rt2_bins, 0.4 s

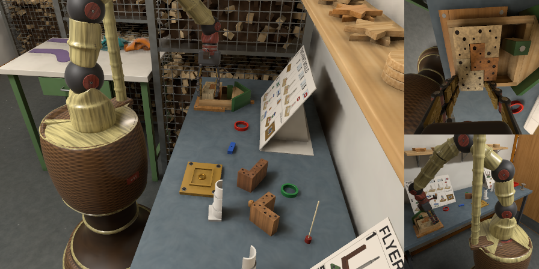R 230 466 71, 12 -23 -97, 89 45 0, 61. Base. Camera 947 -588 701, -48 68 -56, 82 58 -1

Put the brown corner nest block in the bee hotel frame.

0 128 128 154 128 128 128 138 128 128 128
